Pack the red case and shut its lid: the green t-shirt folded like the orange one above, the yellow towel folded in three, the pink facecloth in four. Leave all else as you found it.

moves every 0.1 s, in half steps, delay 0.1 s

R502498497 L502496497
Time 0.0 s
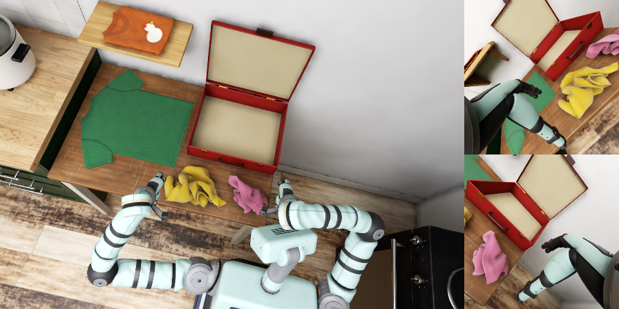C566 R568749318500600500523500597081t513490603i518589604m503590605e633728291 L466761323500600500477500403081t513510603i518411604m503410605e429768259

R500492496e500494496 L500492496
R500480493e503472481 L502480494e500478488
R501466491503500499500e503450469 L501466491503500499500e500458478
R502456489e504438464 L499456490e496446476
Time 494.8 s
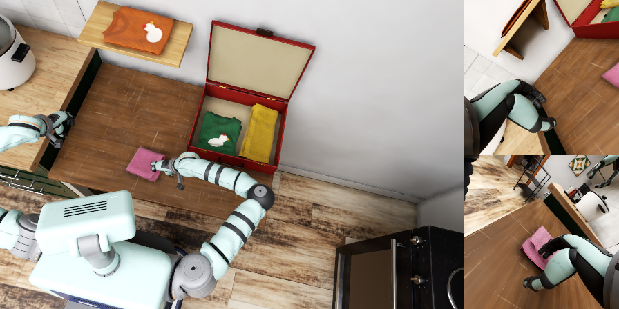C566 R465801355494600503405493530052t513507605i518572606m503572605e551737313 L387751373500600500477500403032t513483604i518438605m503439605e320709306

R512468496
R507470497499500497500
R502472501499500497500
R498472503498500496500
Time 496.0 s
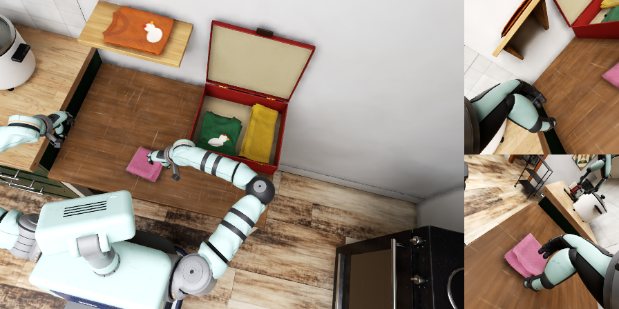C566 R462785357500600500405500532052t513507605i518572606m503572605e547725316 L386751373500600500477500403032t513483604i518438605m503439605e320709306

hold
R481500507499502497500
R462504516499504494500
R455506519498504492500
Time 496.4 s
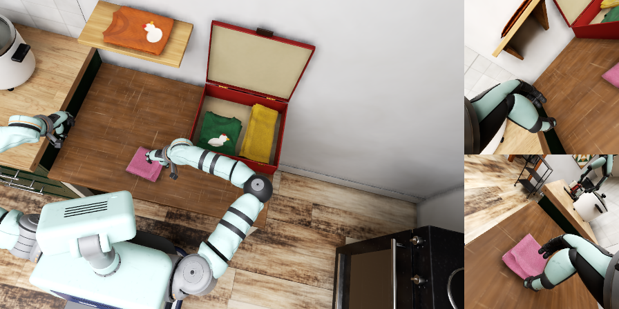C566 R460786358501600500405501533052t513507605i518572606m503572605e545725317 L387751373500600501477500403032t513483604i518438605m503439605e320709306

R456508517498502492500
R459510516497502493500e447496528
R462510516499504494500
R463512514500504493500
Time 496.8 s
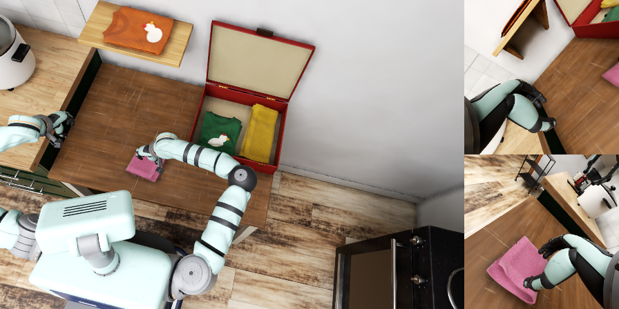C566 R450788363507600497406508535052t513507605i518572606m503572605e533724324 L386751373500600500477500403032t513483604i518438605m503439605e320709306

R463514514500502493500
R463518514499502494500
R463520514498502496500
R464524515499504494500
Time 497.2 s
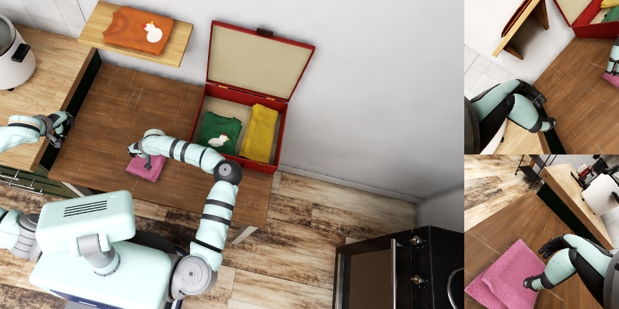C566 R442793367512599495408513536052t513507605i518572606m503572605e522726328 L386751373500600501477500403032t513483604i518438605m503439605e320709306

R465526514499504494500
R472528511499502497500
R480532506499502497500
R489538502
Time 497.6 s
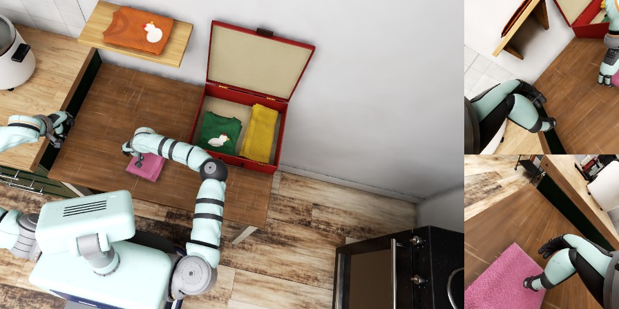C566 R435799370516599493409517538052t513507605i518572606m503572605e512730331 L386751373500600500477500403032t513483604i518438605m503439605e320709306

R496538500
R499524497
hold
hold
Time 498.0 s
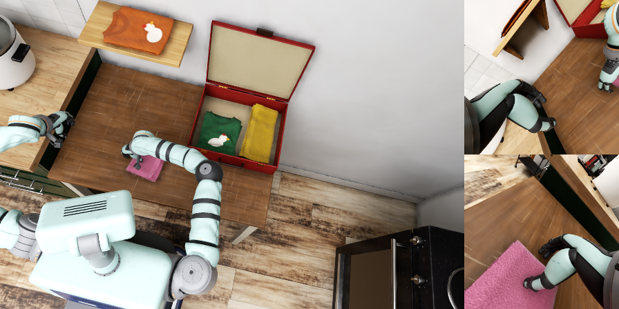C566 R433806370516598493409518538052t513507605i518572606m503572605e508736331 L387751373500600500477500403032t513483604i518438605m503439605e320709306

hold
R501498498t500499500
R501500498t500499499
R502502497
R502502497
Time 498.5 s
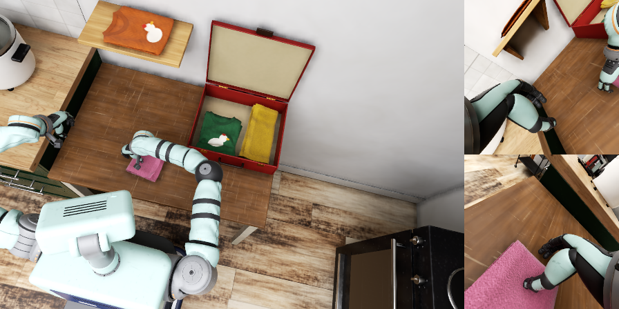C566 R433807370516598493409518538053t513506604i518572606m503572605e508736331 L386751373500600500477500403032t513483604i518438605m503439605e320709306

R502500497
R502500497
R504502498
hold
R504504498
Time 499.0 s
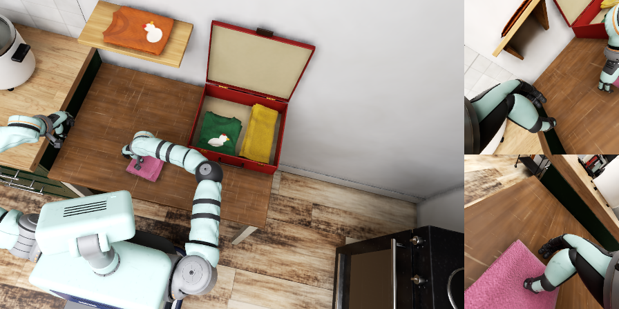C566 R433807370516598493409517538053t512506604i518572606m503572605e508736331 L386751373500600501477501403032t513483604i518438605m503439605e320709306

hold
Rt501500501
Rm501500500
Ri499500499m501501500
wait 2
Rt500502500i500498500m500499500
R505502496499500497500t500509500i500494501m500497500
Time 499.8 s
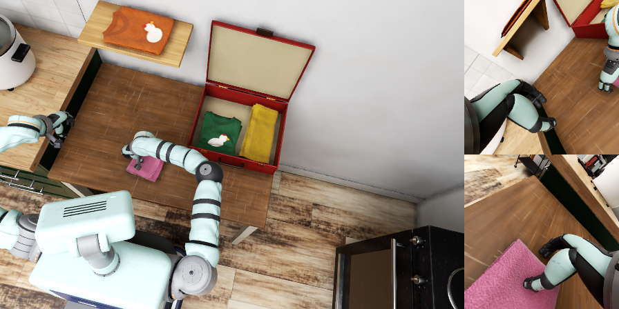C566 R433807370516599493409517538052t513507605i517572605m504572605e508736331 L386751373500600501477500403032t513483604i518438605m503439605e320709306

R506502494t501517499i500489500m500494500
R506502494499500497500t502527495i500483498m500490499
R505504496498500496500t502525494i500484497m500490498
R504502498498500496500t500495500i501505501m500500501
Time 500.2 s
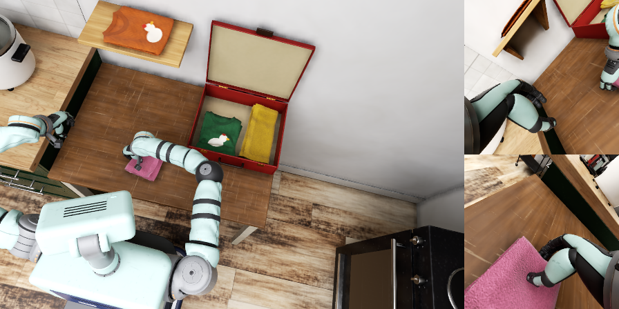C566 R434807370518598493410519538029t513520604i517559604m504565604e508736331 L387751373500600501477500403032t513483604i518438605m503439605e320709306

R502502497499500497500i501509502m500502501
R503504495499500497500t499484502i501511502
R506502494499500497500i500504501m500499501
R508504495498500496500t499493501
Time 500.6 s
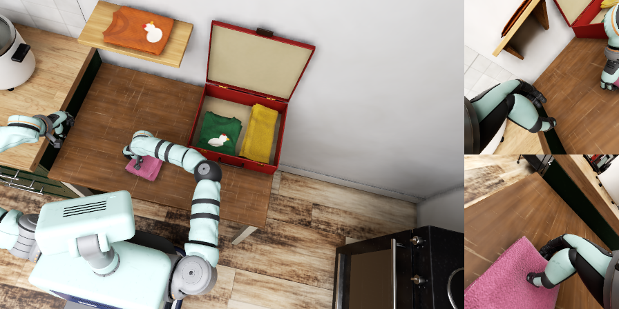C566 R435807370521597492410522538038t513513604i518563605m504565605e507735331 L386751373500600500477500403032t513483604i518438605m503439605e320709306

R508504495498500496500t500501500i500501500m499500500
R508504495499500494500t501512499i500494499m500498499
R507504497497500493500t502521497i500488498m500496499
R505502496497500493500t502529493i500482496m500492498
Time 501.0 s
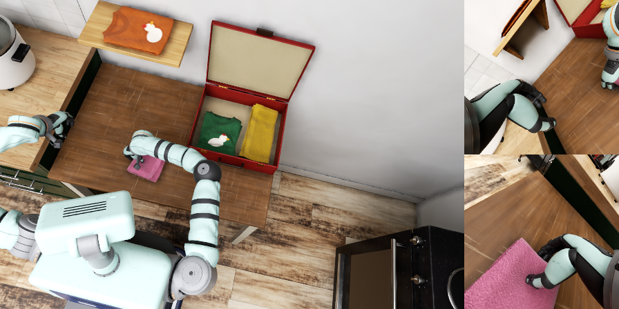C566 R436807369523597490411525538035t513515604i518562605m503563605e507735331 L386751373500600501477500403032t513483604i518438605m503439605e320709306

R503500495497500493500t502526492i499485496m500492498
R503500495498500492500t503525490i499485495m500490497
R505500496498500492500t503521491i499487496m500492498
R505502496497500493500t503518493i500488497
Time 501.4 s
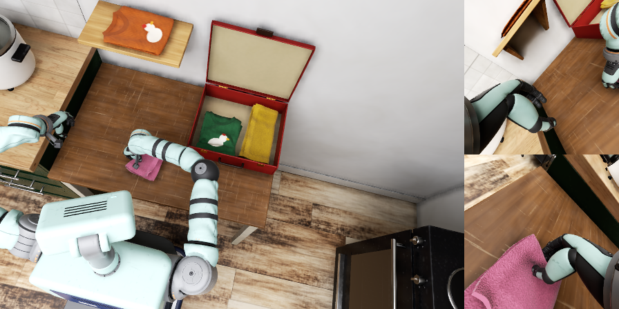C566 R437807369529595488413531537007t513531602i517550603m504552602e504734331 L386751373500600501477501403032t513483604i518438605m503439605e320709306

R504502498495500492500t503519492i500488496m500496499
R507502497495500490500t503517493i500488497m500496500
R507502497498500492500t503520491i499486495m500495499
Ri500487495
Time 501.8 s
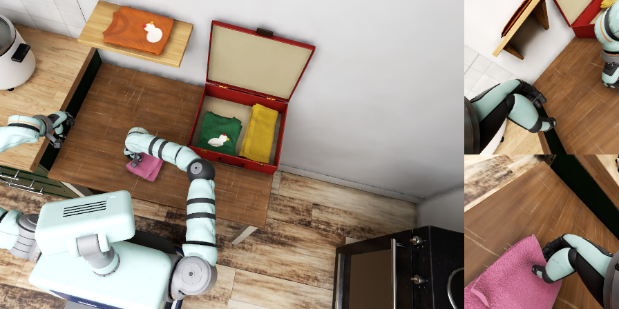C566 R437807369535593485415538536006t513531602i517549604m503551603e501733332 L386751373500600501477500403032t513483604i518438605m503439605e320709306

Rt503523489i500484494m500493498
Rt504524489
R502502497
R502504497t503525488i496485493m501493498
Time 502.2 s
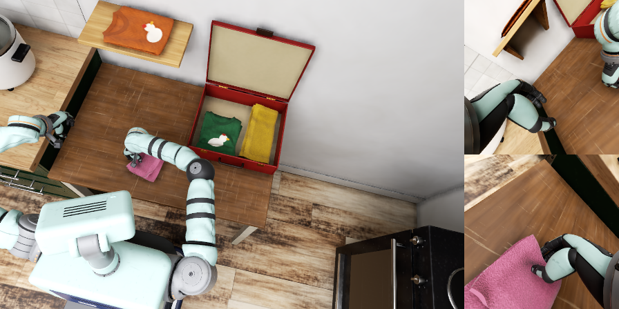C566 R437807369535593486415538536005t514531603i521547604m503550603e501733331 L386751373500600501477501403032t513483604i518438605m503439605e320709306

hold
Rt503526488i496484493
R504502498m500493497
Ri502483493
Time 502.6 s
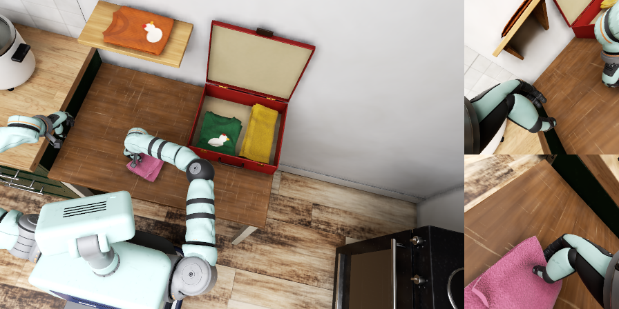C566 R437807368535593486415538536005t510531603i514548604m504550604e501733331 L386751373500600501477501403032t513483604i518438605m503439605e320709306

Rm500492497
Rt506526487i501482492
Rt504527487m501491496
hold
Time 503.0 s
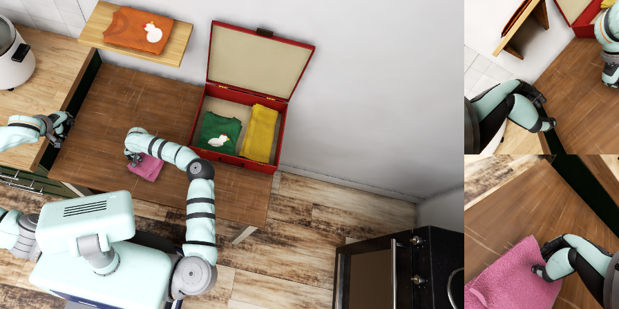C566 R437807369535593486415538536004t513531603i521547604m503549604e501733331 L386751373500600500477500403032t513483604i518438605m503439605e320709306

hold
hold
R505482496498500499500
R506468494497500498500
R506462494498500496500
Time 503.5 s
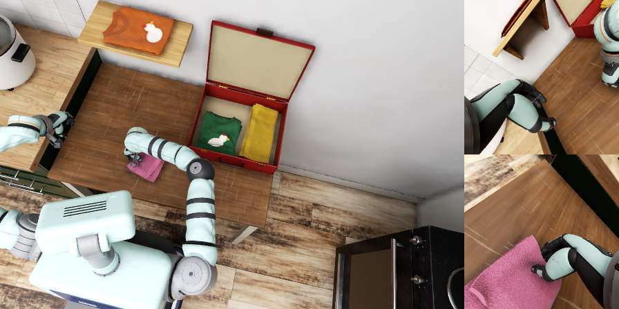C566 R438805368536592485415539536004t513531603i520547605m504549604e502731332 L386751373500600500477500403032t513483604i518438605m503439605e320709306

R509458494t504528486
R511458493498500499500
R513458491498500499500
R514460492i496482492m500491496
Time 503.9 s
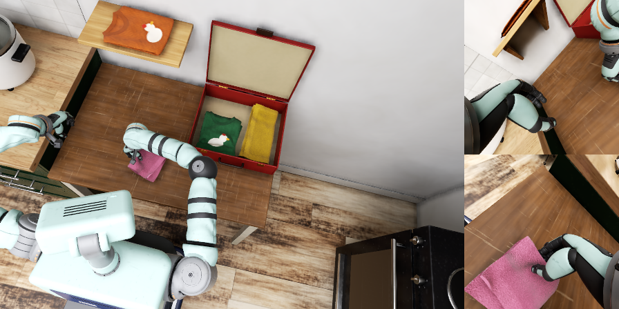C566 R440797367537591484416541536004t513532604i520547605m504549604e504725331 L386751373500600501477501403032t513483604i518438605m503439605e320709306

R515460491
R519460493
R519460493i498481491m500490496
R517460492
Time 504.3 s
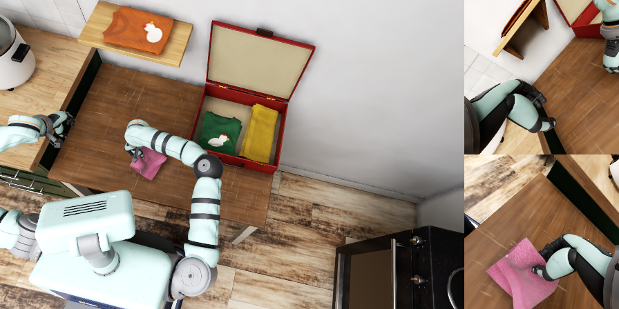C566 R443789366538591484416541536004t512531604i518547605m504549604e509720330 L386751373500600500477500403032t513483604i518438605m503439605e320709306

R516460494
R515460495501498503500
R515460498t505529485e514476492
R515460498
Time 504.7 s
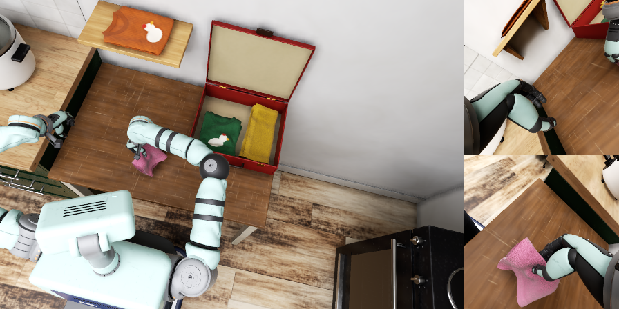C566 R446781366537592484415540535004t511531604i518547605m504549604e512716329 L386751373500600500477500403032t513483604i518438605m503439605e320709306

R513462499500498500500
R508474498
hold
hold
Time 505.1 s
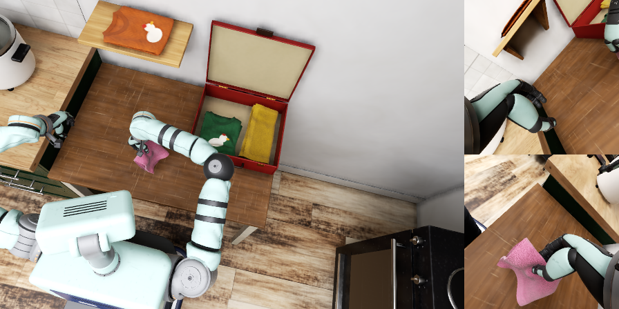C566 R448774366537592485415540534004t511531604i517547605m504549604e514712328 L386751373500600501477500403032t513483604i518438605m503439605e320709306

R502498497
hold
hold
hold
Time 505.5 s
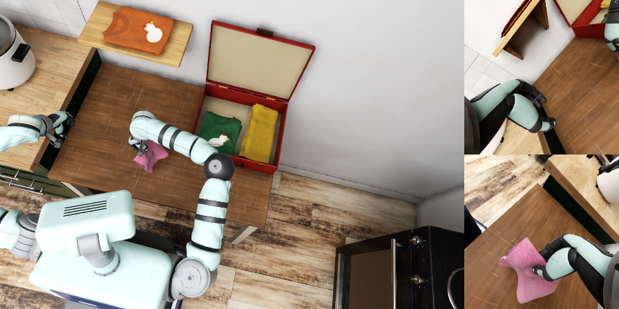C566 R449774366537592485415540534004t511531604i517547605m504549604e514712328 L386751373500600500477500403032t513483604i518438605m503439605e320709306

hold
hold
hold
hold
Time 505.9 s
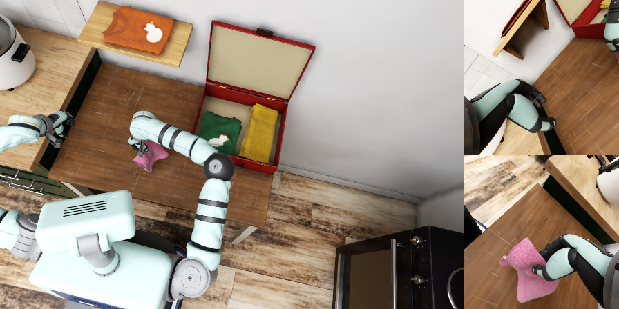C566 R449774366537592485415540534004t511531604i517547605m504549604e514712328 L386751373500600500477500403032t513483604i518438605m503439605e320709306

hold
hold
hold
hold
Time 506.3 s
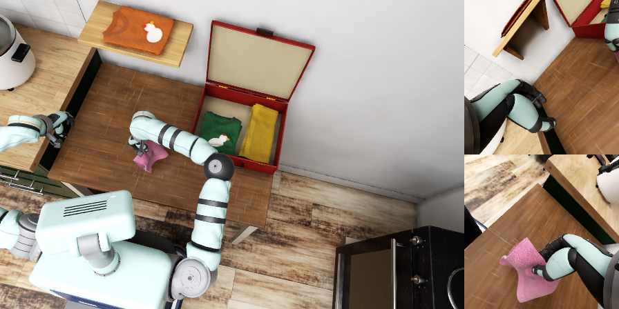C566 R449774366537592485415540534004t511531604i517547605m504549604e514712328 L386751373500600500477500403032t513483604i518438605m503439605e320709306

hold
hold
hold
hold
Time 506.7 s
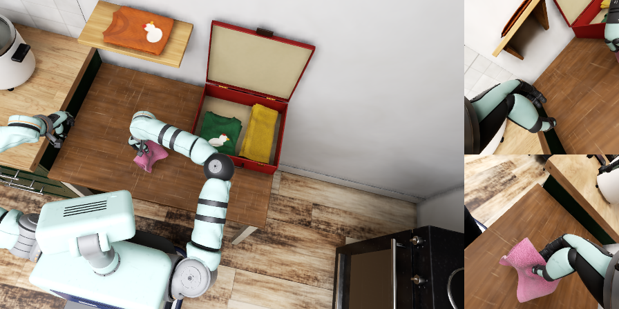C566 R449774366537592485415540534004t511531604i517547605m504549604e514712328 L386751373500600500477500403032t513483604i518438605m503439605e320709306

hold
hold
B508500500
B521500500
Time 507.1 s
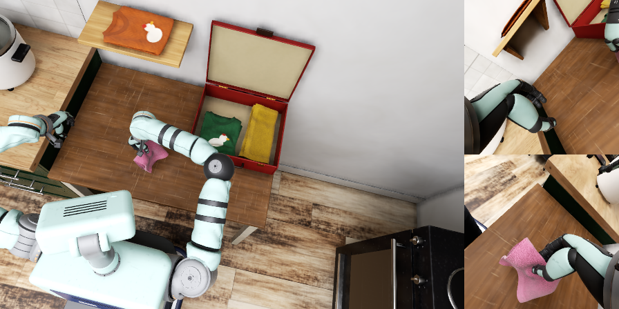C566 R449774366537592485415540534004t511531604i517547605m504549604e514712329 L386751373500600501477501403032t513483604i518438605m503439605e321709307

B535500500
L506504513497500501500 B543500500
B545500500
B541500500
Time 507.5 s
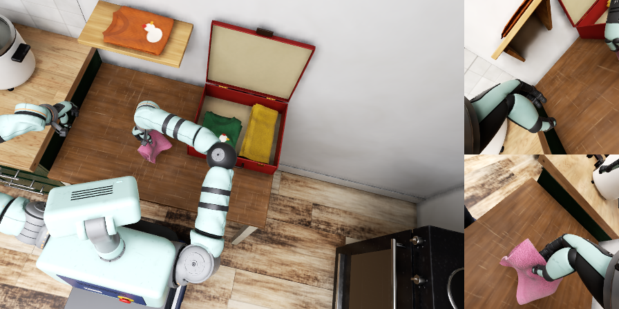C566 R452775382537592485415540534004t511531604i517547605m504549604e518712346 L390751389500600500477500403032t513483604i518438605m503439605e324711326

B530500500
B514500500
hold
hold
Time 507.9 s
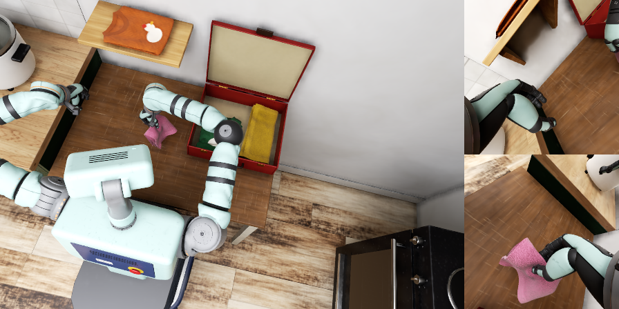C566 R455775393537592484415540534004t511531604i517547605m504549604e521711353 L394752401500600499477499403032t513483604i518438605m503439605e327709332

hold
hold
hold
hold
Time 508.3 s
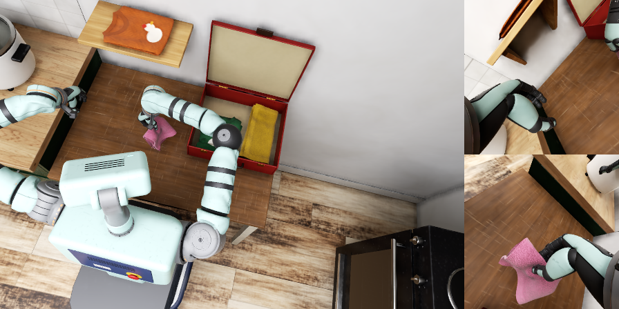C566 R455774391537592485415540534004t511531604i517547605m504549604e520712353 L393751398500600500477500403032t513483604i518438605m503439605e326711333

hold
L499494490
hold
hold
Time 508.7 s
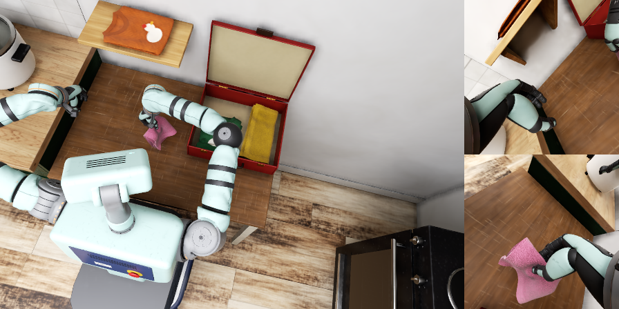C566 R455774391537592485415540534004t511531604i517547605m504549604e520712353 L393751398500600500477500403032t513483604i518438605m503439605e326710332

hold
hold
hold
hold
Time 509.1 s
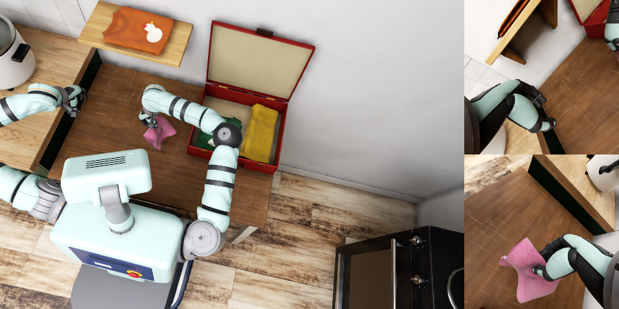C566 R455774391537592485415540534004t511531604i517547605m504549604e520712353 L393751399500600500477500403032t513483604i518438605m503439605e326710332

hold
R504492498
R515474502
R527454506500498500500
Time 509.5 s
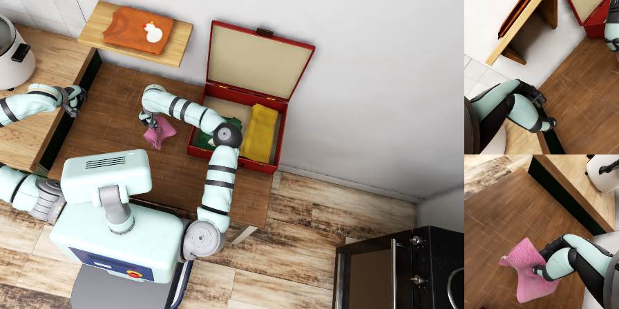C566 R455774391537592485415540534004t511531604i517547605m504549604e520712353 L393751399500600500477500403032t513483604i518438605m503439605e326710332

R533448507
R538452507502496501500
R541460507
R541468507500498500500
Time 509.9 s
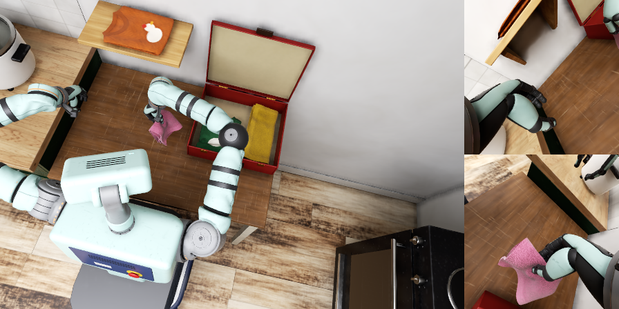C566 R463763394536592486414539533004t511531604i517547605m504549605e527707350 L393751398500600500477500403032t513483604i518438605m503439605e326710332

R543478506500498500500
R546484506500496500500
R551488506
R553490505500498500500
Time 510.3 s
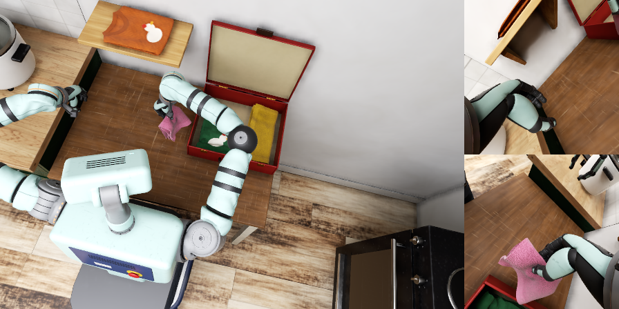C566 R471759395536592487413538531004t512531604i517547605m504549605e532707349 L393751399500600500477500403032t513483604i518438605m503439605e326710332

R556490505
R557490503499496497500
R557492503
R559494504500498500500e527502487
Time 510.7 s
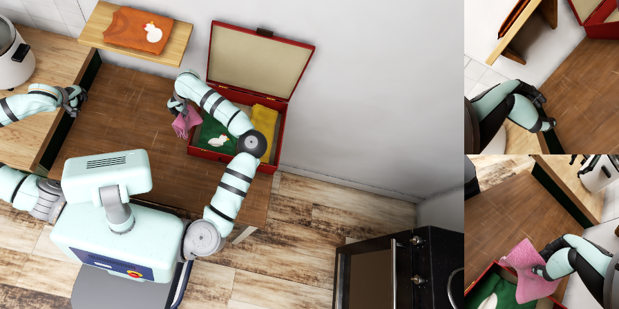C566 R485758397537592488413539529004t512531604i517547605m504549605e541708345 L393751399500600500477500403032t513483604i518438605m503439605e326710332

R557496503500498500500
R557496500
R557498500500498500500
R558500501501498498500
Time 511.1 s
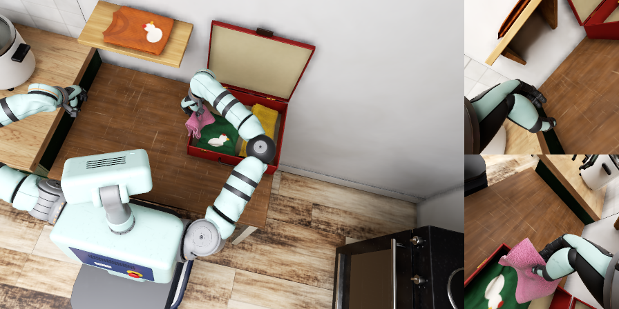C566 R495757398537592488412539528004t512531604i517547605m504549605e546708342 L393751399500600500477500403032t513483604i518438605m503439605e326710332

R559502500499498497500
R558504499
R558506499
R557508496501498498500
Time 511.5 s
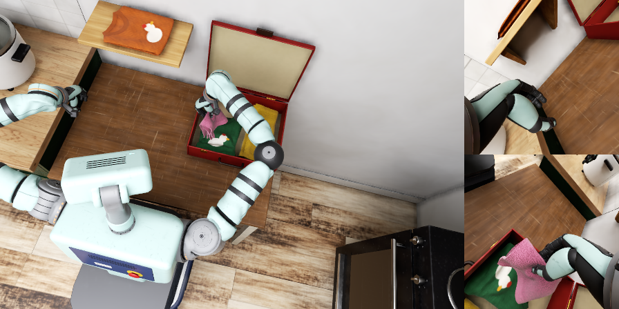C566 R508758399538592488412540527004t512531604i517547605m504548605e552710339 L393751399500600500477500403032t513483604i518438605m503439605e326710332

R554510497
R550512496
R546516494499500497500
R540518492
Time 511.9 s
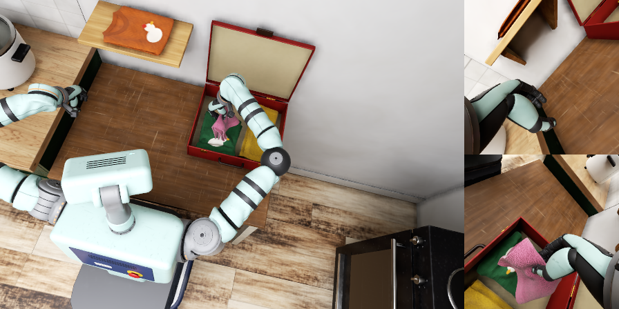C566 R520761399538592489412540526004t512531604i517547605m504548604e557713335 L393751399500600500477500403032t513483604i518438605m503439605e326710332

R538526493499500497500e511512493
R535536494498500496500e509512494
R531544492
R529546492499500497500
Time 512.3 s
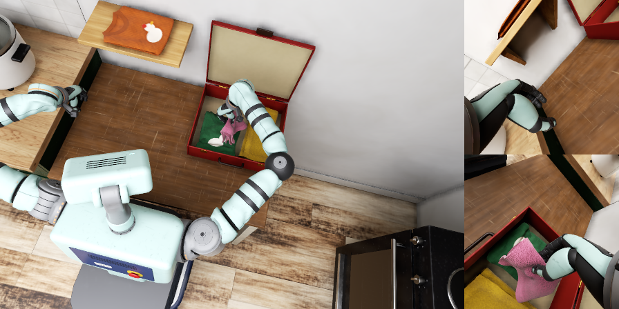C566 R529768398540591488413542526004t512531604i517547605m504548604e561715333 L393751399500600500477500403032t513483604i518438605m503439605e326710332

R518528495
hold
hold
hold
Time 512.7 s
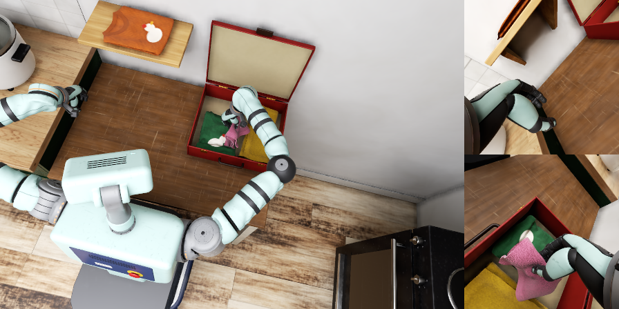C566 R533775397541590488414543526004t512531604i517547605m504548604e563719332 L393751399500600500477500403032t513483604i518438605m503439605e326710332

hold
hold
hold
R498498499
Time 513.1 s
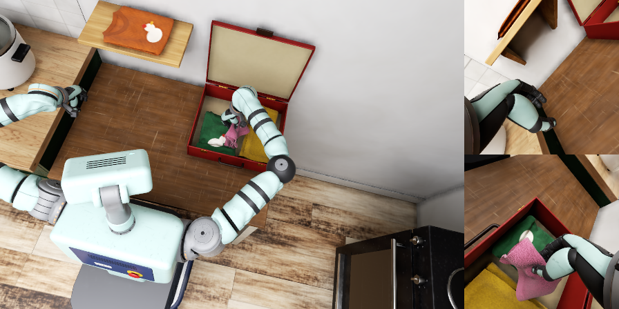C566 R533775397541590488414543526004t512531604i517547605m504548604e562719332 L393751399500600500477500403032t513483604i518438605m503439605e326710332

hold
R499496497
hold
hold
hold
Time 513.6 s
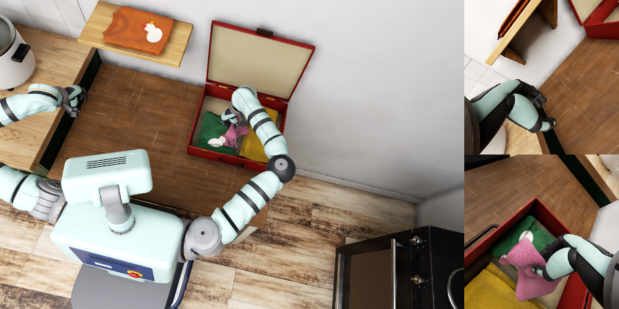C566 R532775397541590488414543526004t512531604i517547605m504548604e562719332 L393751399500600500477500403032t513483604i518438605m503439605e326710332

hold
hold
hold
R520498494499498494500
R540500490498498489500
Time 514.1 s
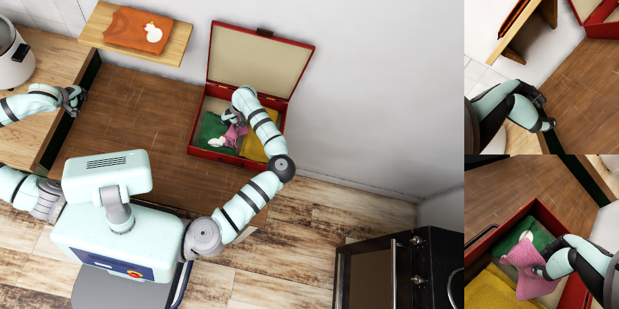C566 R532775397541590488414543526004t512531604i517547605m504548604e562719332 L393751399500600500477500403032t513483604i518438605m503439605e326710332

R540502490498500489500
R531502492498500489500
R522504495498500489500
R514506497498500489500
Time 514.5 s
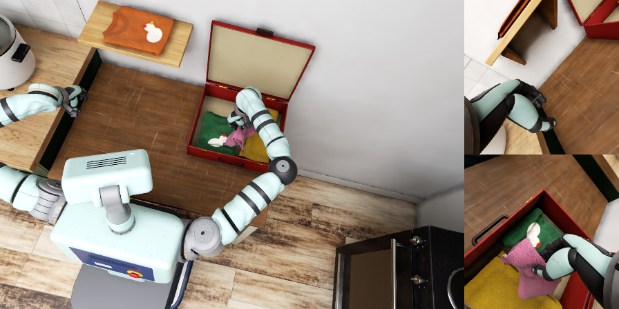C566 R540775396549586486417550524004t512531604i517546605m504548604e564718330 L393751399500600500477500403032t513483604i518438605m503439605e326710332

R503508499496500491500
R494510498499500494500
R483512501499500497500
R475514503
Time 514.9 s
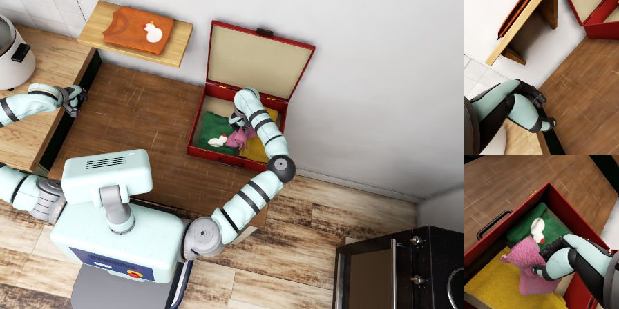C566 R541778396554583484421556523004t512531604i517546605m504548604e562719333 L393751399500600500477500403032t513483604i518438605m503439605e326710332

R473512504
R473508504501500503500
R473506504502500504500
R472504503502500504500
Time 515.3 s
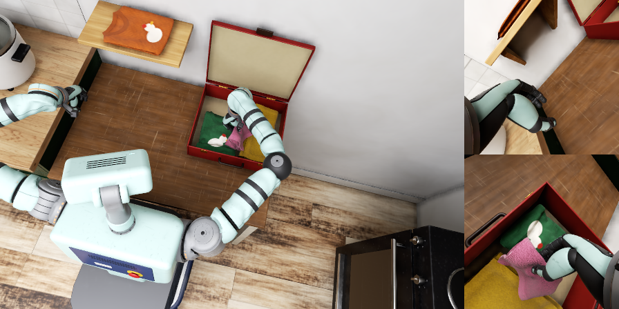C566 R535781397553583484420556523004t512531604i517546605m504548604e560721335 L393751399500600500477500403032t513483604i518438605m503439605e326710332

R472502503
R472502503501500503500
R473504504502500504500
R475508503501500506500
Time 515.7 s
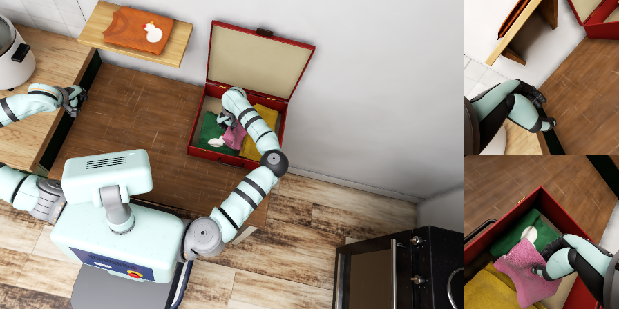C566 R530782398552584485419554524004t512531604i517546605m504548604e558722337 L393751399500600500477500403032t513483604i518438605m503439605e326710332

R475508503501500506500
R475510503502500504500
R476510504502500504500
R476512504501500506500
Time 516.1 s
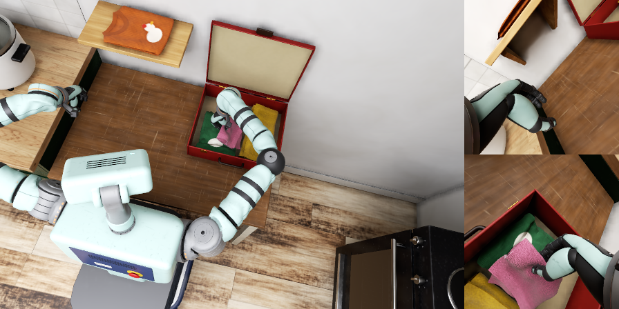C566 R523785400549586486417551524004t512531604i517546605m504548604e555724340 L393751399500600500477500403032t513483604i518438605m503439605e326710332

R477514502501498506500
R477514502501498506500
R479512503503500507500
R479514503503500507500e490510508
